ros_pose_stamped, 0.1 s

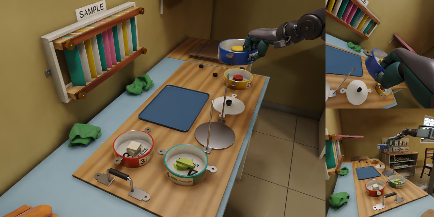R 535 -570 281, 21 -27 -94, 58 -74 34, 2, tips 15 41 121, 20 61 122, 4 54 122, -12 56 119, -27 66 108. Base. Camera 758 237 640, 7 -81 -58, -100 -7 -2
pose: {position: {x: 0.5348, y: -0.5700, z: 0.2805}, orientation: {x: 0.932, y: 0.318, z: 0.055, w: 0.163}}
gripper: {position: 0.0019}
thumb: {thumb_x: 0.0152, thumb_y: 0.0406, thumb_z: 0.1210}
index: {index_x: 0.0205, index_y: 0.0611, index_z: 0.1219}
middle: {middle_x: 0.0037, middle_y: 0.0540, middle_z: 0.1220}
ring: {ring_x: -0.0125, ring_y: 0.0555, ring_z: 0.1192}
little: {little_x: -0.0274, little_y: 0.0659, little_z: 0.1079}
base: {forward: 0.0000, left: 0.0000, turn_left: 0.000}

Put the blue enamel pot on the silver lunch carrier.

pose: {position: {x: 0.5544, y: -0.5220, z: 0.2875}, orientation: {x: 0.932, y: 0.319, z: 0.055, w: 0.164}}
gripper: {position: 0.0000}
thumb: {thumb_x: 0.0144, thumb_y: 0.0554, thumb_z: 0.1142}
index: {index_x: 0.0203, index_y: 0.0542, index_z: 0.1207}
middle: {middle_x: 0.0043, middle_y: 0.0503, middle_z: 0.1203}
ring: {ring_x: -0.0122, ring_y: 0.0534, ring_z: 0.1185}
little: {little_x: -0.0275, little_y: 0.0657, little_z: 0.1078}
base: {forward: -0.0002, left: 0.0000, turn_left: 0.000}
